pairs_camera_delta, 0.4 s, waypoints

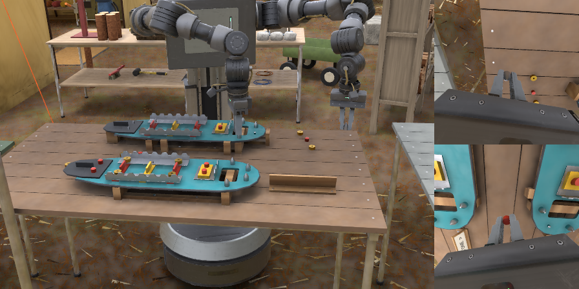R 69 -49 1604, 3 91 41, -15 -40 90, 15. L 433 -63 1609, 3 91 41, -95 -10 31, 15. Base. Camera 734, -3 -91 -41

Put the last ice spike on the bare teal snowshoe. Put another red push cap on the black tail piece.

R: position x=-1 y=-3 z=+2 rotation rx=-0.1 ry=+0.0 rz=+0.0 grip=-15 | L: position x=-1 y=-3 z=+2 rotation rx=-0.2 ry=+0.0 rz=+0.0 grip=-15 | base forward=-73 left=+3 turn_left=-5.1
